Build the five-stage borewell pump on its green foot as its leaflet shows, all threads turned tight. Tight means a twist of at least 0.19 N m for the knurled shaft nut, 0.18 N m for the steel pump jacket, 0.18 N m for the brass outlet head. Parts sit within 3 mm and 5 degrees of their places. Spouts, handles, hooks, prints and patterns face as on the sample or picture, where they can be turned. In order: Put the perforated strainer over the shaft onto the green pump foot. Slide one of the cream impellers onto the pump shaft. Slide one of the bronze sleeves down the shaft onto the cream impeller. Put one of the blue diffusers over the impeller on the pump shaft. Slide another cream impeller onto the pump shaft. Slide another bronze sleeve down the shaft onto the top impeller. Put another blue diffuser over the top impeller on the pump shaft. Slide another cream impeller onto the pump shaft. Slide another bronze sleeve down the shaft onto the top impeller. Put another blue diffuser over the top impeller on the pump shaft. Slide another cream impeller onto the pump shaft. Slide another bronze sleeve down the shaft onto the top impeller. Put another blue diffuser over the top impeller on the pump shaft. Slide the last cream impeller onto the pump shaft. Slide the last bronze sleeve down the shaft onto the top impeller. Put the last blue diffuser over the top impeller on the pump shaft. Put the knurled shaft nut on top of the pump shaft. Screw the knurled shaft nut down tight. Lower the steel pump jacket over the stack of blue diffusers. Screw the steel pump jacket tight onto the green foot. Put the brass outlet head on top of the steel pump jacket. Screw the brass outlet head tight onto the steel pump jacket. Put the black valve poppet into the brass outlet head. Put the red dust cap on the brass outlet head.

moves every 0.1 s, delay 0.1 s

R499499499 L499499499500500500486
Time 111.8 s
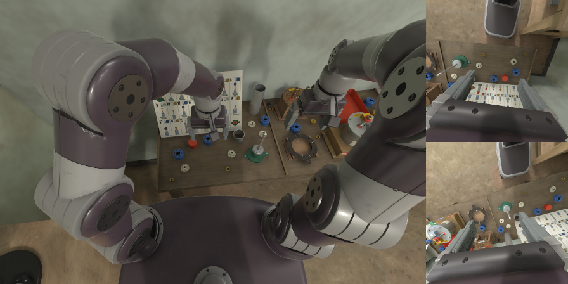C560 R571622334500600500400500500094e553530277 L500638336500600501400500499094e472537291 E499560

L501503501499497500500
L503508503497493500500
L506513507495488499500
L508517509494485499500
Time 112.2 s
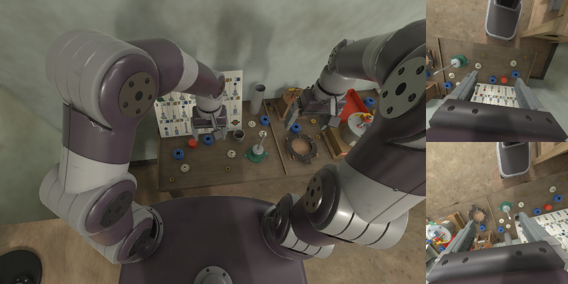C560 R571622334500600500400500500094e553530277 L501641337500600497400500492080e473539293 E499560

L509519510493483498500
L509519510493482497500
L509519510493482497500
L509519510493483497500
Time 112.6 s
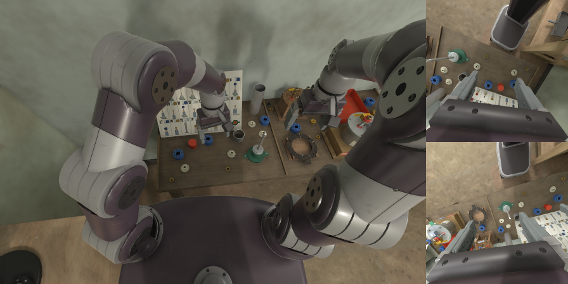C560 R571622334500600500400500500094e553530277 L505649342505599487406500467080e477546304 E499560

L510520511493482496500
L510519511494482496500
L510519511495483495500
L510519511495483495500
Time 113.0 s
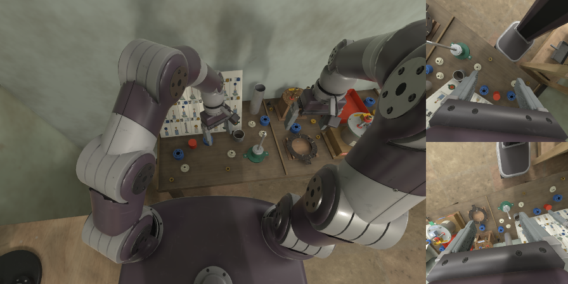C560 R571622334500600500400500500094e553530277 L510658347514597479418499443080e480554314 E499560

L510519511495482494500
L510518512495482494500
L511519512495482494500
L511518513496482493500
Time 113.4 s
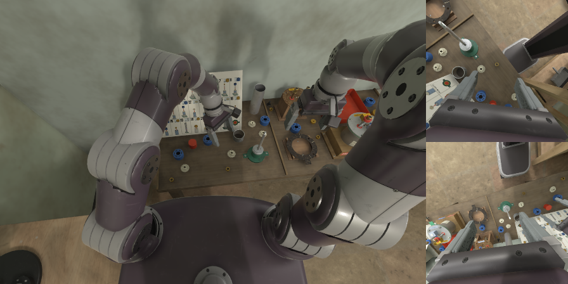C560 R571622334500600500400500500094e553530277 L515667353528593476436499423080e480563321 E499560

L511518513497482493500
L510519513497482493500
L510519513498482492500
L510518514498482492500
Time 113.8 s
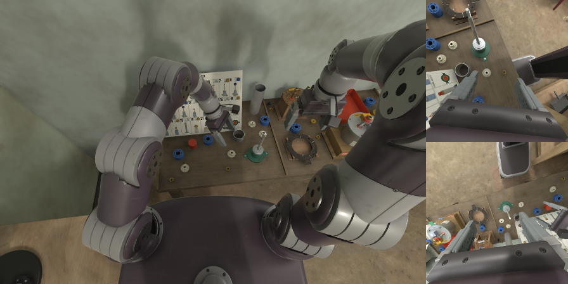C560 R571622334500600500400500500094e553530277 L520675358543588479458499409080e479572327 E499560

L510518514498482492500
L510519514499482492500
L510518514500482492500
L510518515500482493500
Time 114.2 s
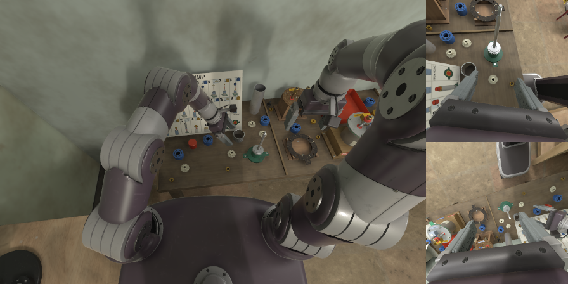C560 R571622334500600500400500500094e553530277 L525684365557582490483499401080e478581331 E499560

L510518515501482493500
L510518514501482492500
L509518515502482492500
L508518516502482492500
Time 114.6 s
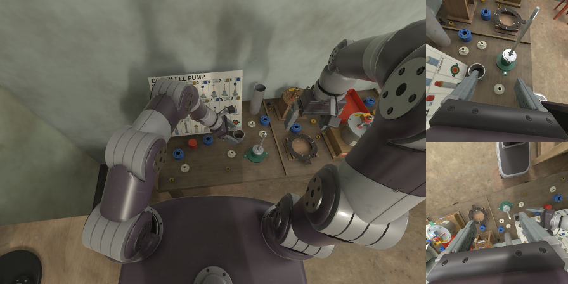C560 R571622334500600500400500500094e553530277 L530692372566574506510499400080e478590333 E499560

L508517516503482492500
L509518515503482493500
L508518515504482493500
L507518515504482493500
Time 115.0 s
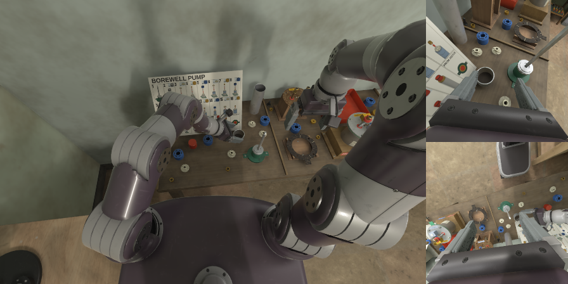C560 R571622334500600500400500500094e553530277 L534700379570566526535499406080e480601332 E499560

L508519516505481493500
L508518516505481494500
L506515513505484495500
L504513511505487496500
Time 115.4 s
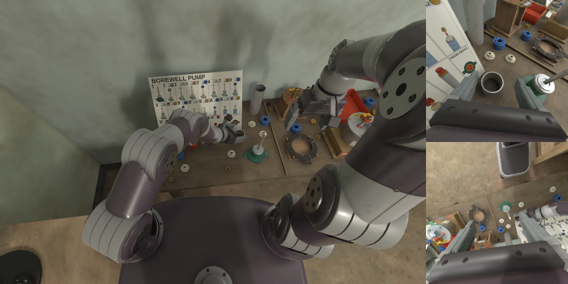C560 R571622334500600500400500500094e553530277 L538708386567557548559499419080e484614328 E499560

L502508506503491497500
hold
L500499499501499500500
hold
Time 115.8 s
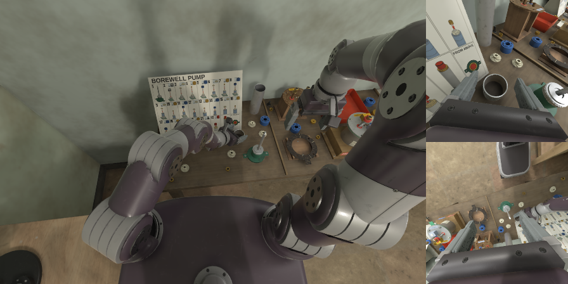C560 R571622334500600500400500500094e553530277 L539711389563553557567499426080e486621326 E499560

hold
L500501501
L503504502
L503507502
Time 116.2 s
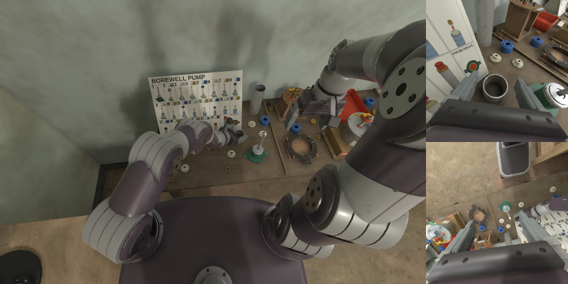C560 R571622334500600500400500500094e553530277 L539712390563553557567500426080e487622326 E499560

L501511500
L500512500
L499511499
L499507499
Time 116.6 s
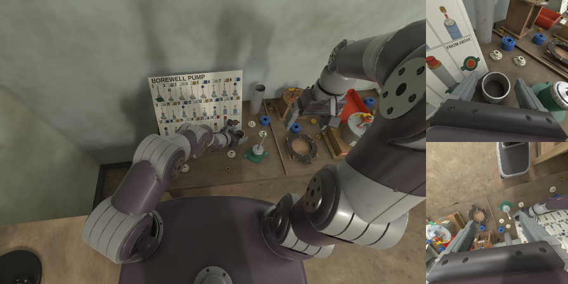C560 R571622334500600500400500500094e553530277 L540717390563553557567500426080e487627325 E499560

hold
L499500498
L499499498500500500474
L499499499
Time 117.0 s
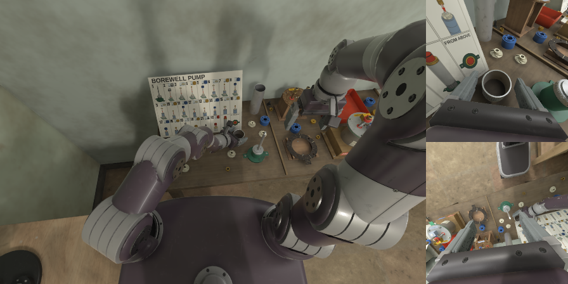C560 R571622334500600500400500500094e553530277 L540719390563553557567500426077e487629325 E499560

hold
hold
hold
L499494499500500500495
L499487499
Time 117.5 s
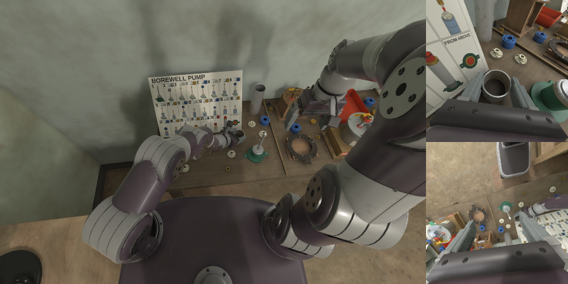C560 R571622334500600500400500500094e553530277 L540718390563553557567500426058e487629325 E499560

L501474498
L504462495501501500500
L507453492500503500500
L509448489500504500500
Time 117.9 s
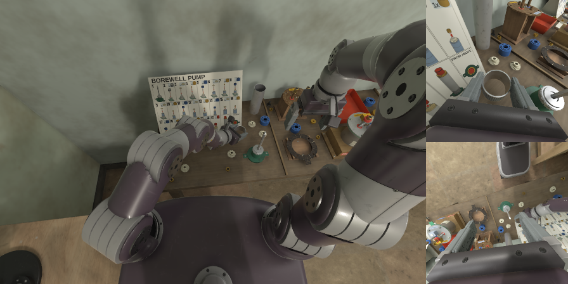C560 R571622333500600499400500500094e553530276 L541706388563553557567500425058e488619325 E499560

L510445488500504500500
L511445487500504499500
L511445487500504499500
L511445487500504500500
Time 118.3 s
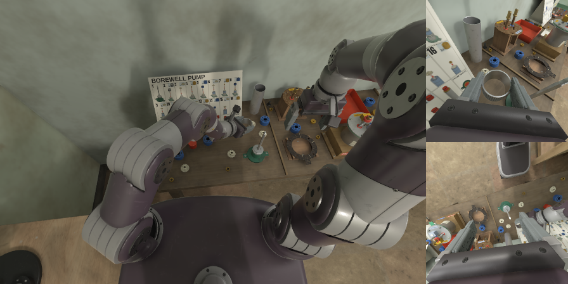C560 R571622334499600499400499500094e553530277 L545683383566553553562500422058e488597322 E499560

L514447484500505500500
Re499500500 L518451478500507500500e502458485
L523464471500509500500
L527480466500510499500
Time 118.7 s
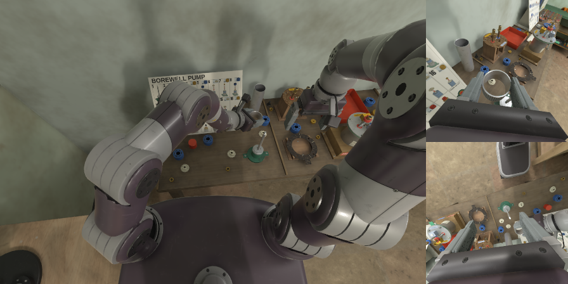C560 R571622334500600499400500500094e553530277 L552662375570553548556501417058e489577316 E499560

L525493469500509499500
L517501477500507500500
L509502487
hold
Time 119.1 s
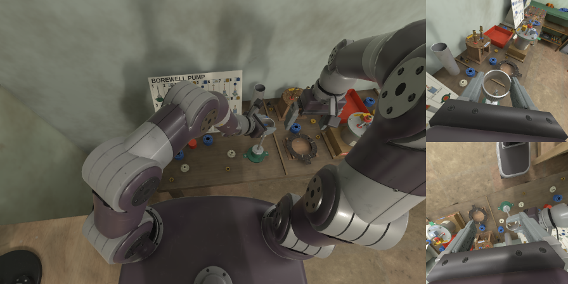C560 R571623334500600500400500500094e553530277 L561661364575553539546501411058e492573311 E499560

hold
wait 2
L499498498
hold
L498498498
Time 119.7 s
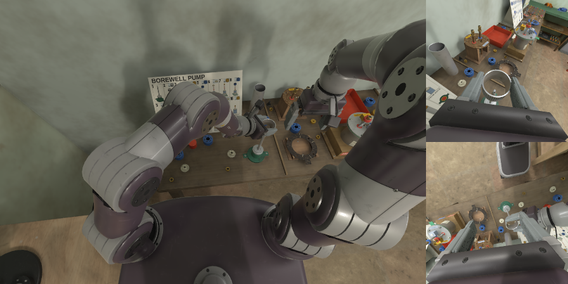C560 R571623334500600500400500500094e553530277 L561661363575553539546501411058e493574310 E499560

hold
hold
L499500499
L500506498
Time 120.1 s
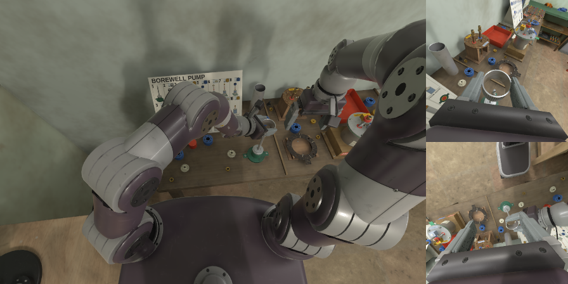C560 R571622334500600500400500500094e553530277 L561661363575553539546501411058e493573310 E499560

L500514498
L499527499
L498539499
L498548498
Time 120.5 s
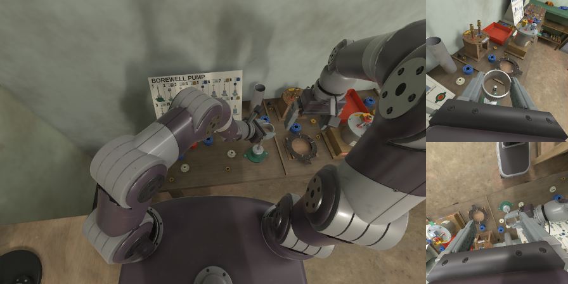C560 R571622334500600500400500500094e553530277 L561670363575553539546501411058e494579312 E499560

L498552498
L498550498500500500500
L498544498
L498533498
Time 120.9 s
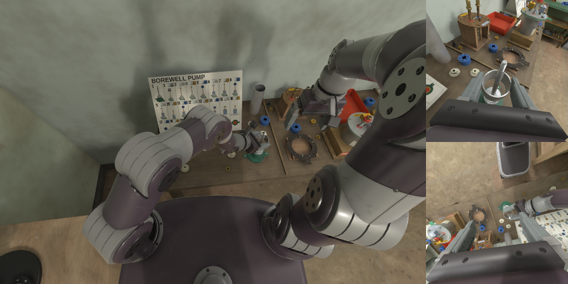C560 R571622334500600500400500500094e553530277 L561691363575553539546500411058e497597316 E499560

L498520498
L498509498
L499502499
L499500499
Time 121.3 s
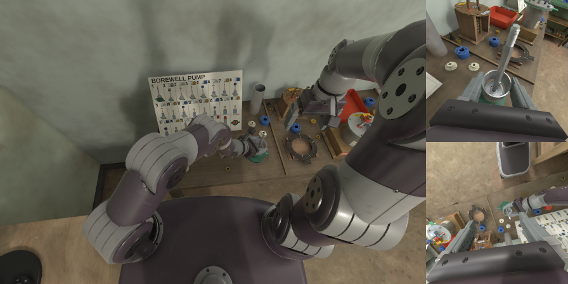C560 R571622334500600500400500500094e553530277 L561699363575553539546500411058e498607317 E499560

hold
R499500499500501500460
R499506501499503500460 L499502500
R499513505498507499460 L500506500
R500521510496512499470 L500509500
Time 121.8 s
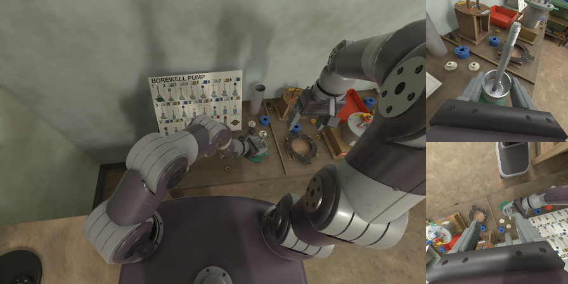C560 R571624334499600499400499502061e554530278 L561700363575553539546500411058e498608317 E499560

R500526512495516500500 L499510500
R499528512495518501500 L499514500
R498528513495519502500 L499519499
R498527513495519502500 L499521498
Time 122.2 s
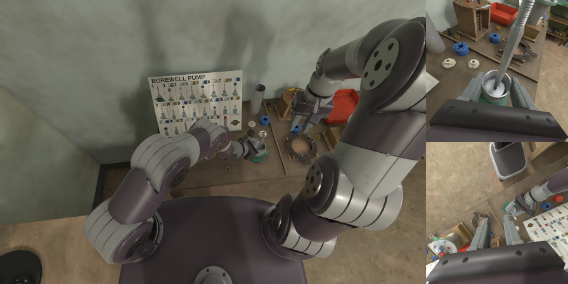C560 R571635339498600492403500524031e557534291 L561705363575553539546500411058e498613317 E499560

R499526513496518502500 L498521498
R499524513496518502500 L499516499
R498523513496518503500 L499510499
R498523513496518503500 L499504499
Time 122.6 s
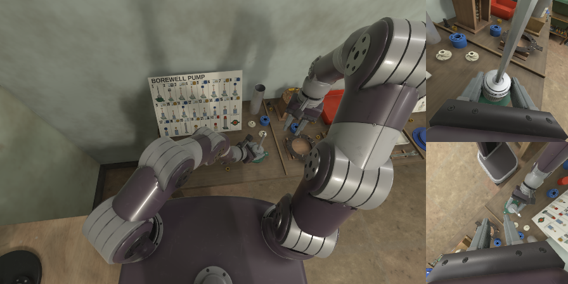C560 R571646345492599485413500550031e561542305 L561715363575553539546500411058e498622317 E499560

R498524513496518504500 L499500499500500499522
R498524514497519504500
R498524515497519504500 L499500499
R498523515497518504500
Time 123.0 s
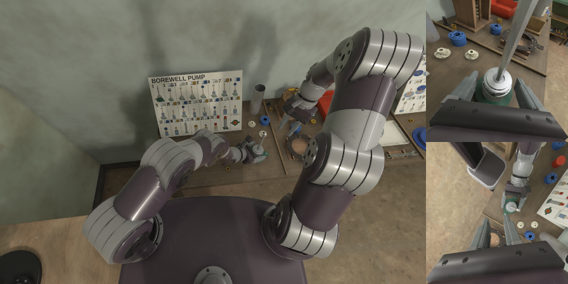C560 R571657352482597482431500572031e566552316 L561716363576553539546500411080e498624317 E499560

R498523515498518505500 L498498498
R498523515498518505500 L495493497
R498523515498518505500 L491488495
R498523516499519505500 L484480491
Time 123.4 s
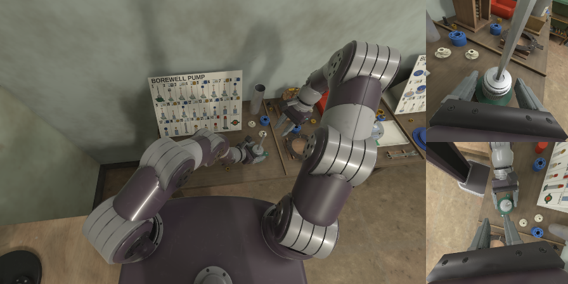C560 R570668358470594483453501588031e571563324 L560715363576553539546500411080e498622317 E499560

R498523516500519505500 L477475488
R498523516500518505500 L468479486499501501500
R499523516500518506500 L460487485499501502500e474480495
R499523517500519506500 L454496485499501503500
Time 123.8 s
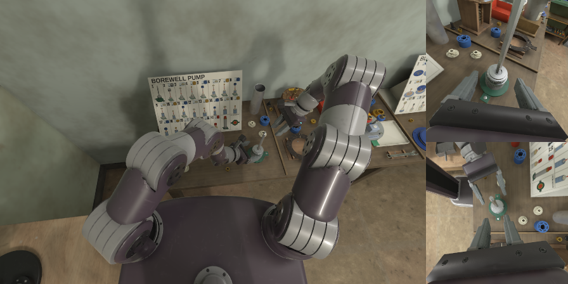C560 R570679366459591490479501598031e576574329 L551707358575553538546500411080e494611318 E499560

R498523517501519506500 L451501484498502503460e466494493
R499523517502519505500 L449504483498502503460e464496495
R500522518502519505500 L449504484498502503460e467495501
R499522518502519506500 L449504484498502503479e468494506
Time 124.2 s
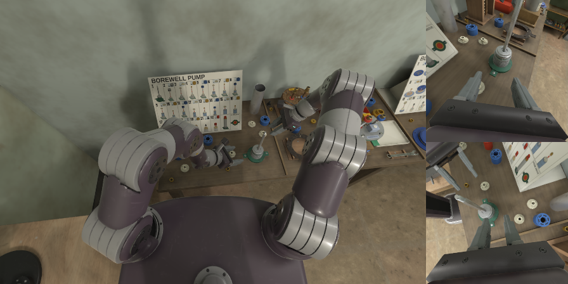C560 R569689373450587503507501600031e581585332 L530706352573558536544500410050e479607315 E499560

R499523518502518506500 L450504484498501504500
R500523519503518505500 L449504483498501504500
R501522519504519505500 L449504483498502504500
R501522518504519505500 L449505483498502503500
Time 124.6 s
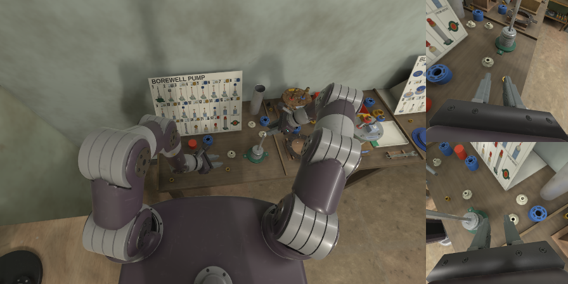C560 R569701381446582518533501594031e583598333 L508709346571563533542500409029e465605317 E499560

R501522518504519505500 L449506484498501503500
R501522519504519504500 L450508484498501504500
R502521518505518504500 L451509484498502504500
R502518515504516503500 L449510484498502504500
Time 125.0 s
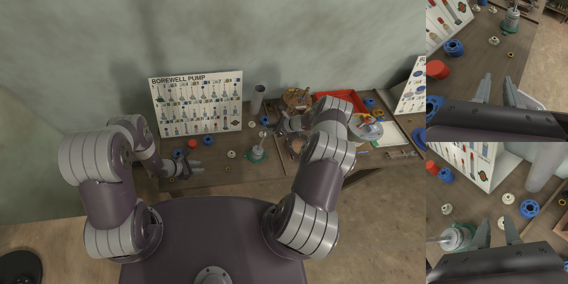C560 R570711389448577536558501581031e584609333 L487712339568567530540500409029e447605317 E499560

R502512511503512502500 L450511485498501504500
R501505506 L454512486499501504500
R500501502502502500500 L459511487499501503500
L469508491499501503500
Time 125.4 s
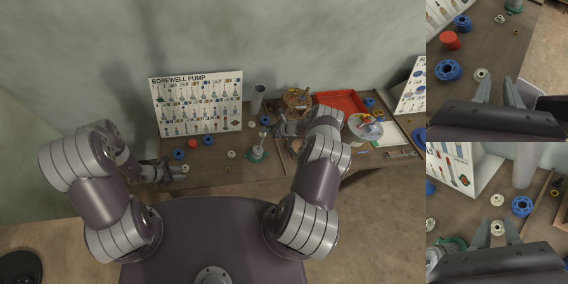C560 R571718394452573548571501570031e584616333 L466717333565571527539500408029e429607314 E499560

L480506494
L491503496
hold
hold
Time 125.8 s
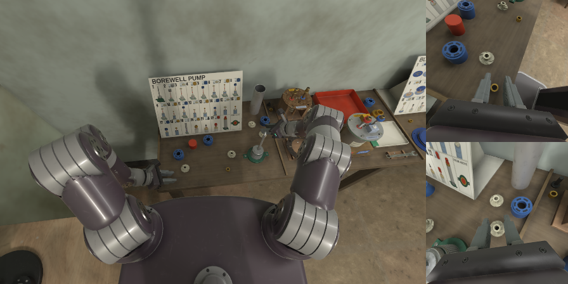C560 R571718395452573549572500570031e584617333 L457719331564573526538500407029e422609311 E499560

hold
L499499499
R500498499
R499497498
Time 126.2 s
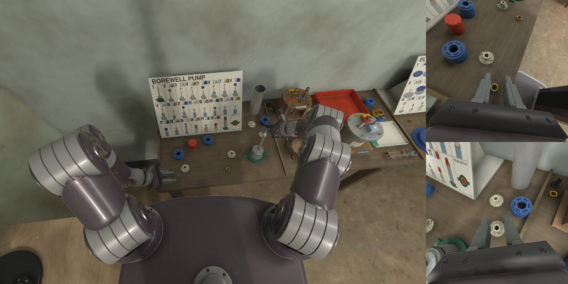C560 R571718395452573549572500570031e584617333 L456719331563573526538500407029e422609311 E499560

hold
hold
hold
R499504499500501500500
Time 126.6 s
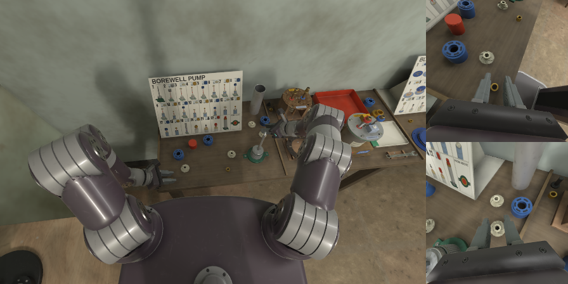C560 R571717394452573549572500570031e584616333 L456719331563573526538500407029e421609311 E499560

R498508498500502499500
R497511497
R497511498500502500500
R498511499
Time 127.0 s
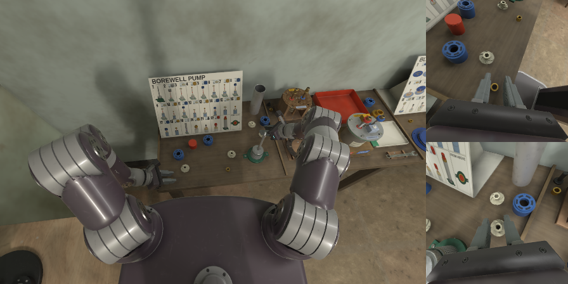C560 R570721394454574550573500568031e583618333 L456719331563573526538500407029e422609311 E499560

R499509499
hold
R500500499
hold
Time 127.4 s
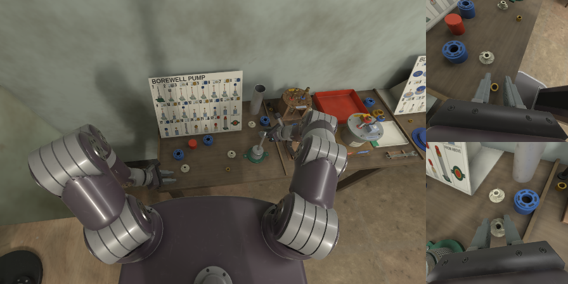C560 R570725394454573550574500568031e582622332 L456719331563573526538500407029e421609311 E499560

R500499499500500500482
hold
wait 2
R500498499500500500496
R500492499
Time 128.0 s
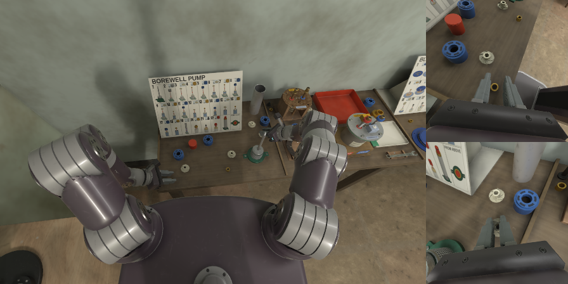C560 R570725394454573550574500568016e582622332 L456719331563573526538500407029e421609311 E499560

R499484499
R499472497500499500500
R498462494500498500500
R496454491500497500500
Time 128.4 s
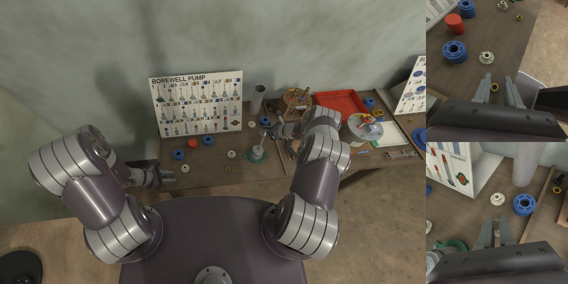C560 R570718393454573550574500568016e582615333 L456719331563573526538500407029e421609311 E499560

R495449488500497500500
R495448487500496501500
R495448488499496501500
R495448488499496501500
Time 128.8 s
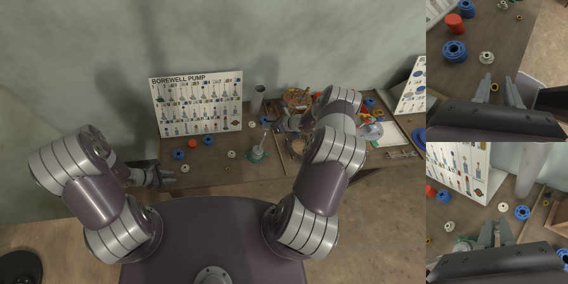C560 R568697389453573549571499570016e582594331 L456719331563573526538500407029e422609311 E499560

R495448487500495500500
R494449484500495500500
R493452480499494501500
R490459471499491501500
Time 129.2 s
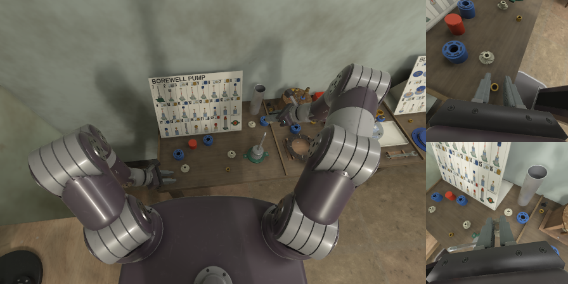C560 R566676384450573546567499574016e580574325 L456719331563573526538500407029e421609311 E499560

R486468461499488500500
R483481453500486500500
R482493450500485501500
R483501452499485501500
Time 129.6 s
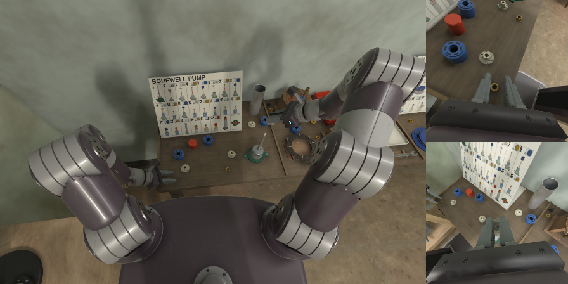C560 R560662369444574538555499584016e577560316 L456719331563573526538500407029e422609311 E499560

R486506459499487500500
R492511474499492500500
R497513488
R499508496
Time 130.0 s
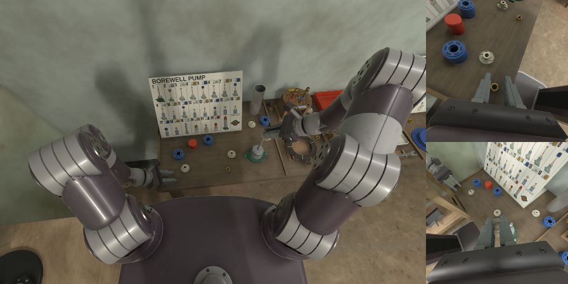C560 R555664353438574527540499592016e578558313 L456719331563573526538500407029e422609312 E499560

hold
hold
hold
R502500505 L498505499
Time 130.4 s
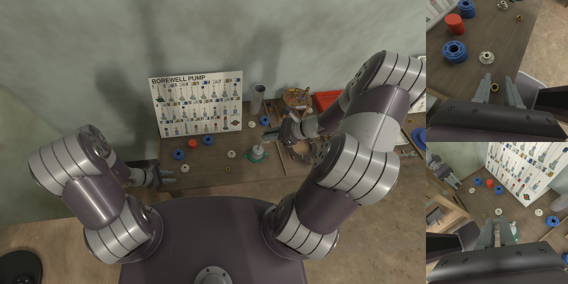C560 R554666352438574527539500592016e578560313 L456719331563573526538500407029e422609311 E499560

R503501513 L497510499
R504501520 L498512499
R505501523 L499511499
R503504515 L500506499
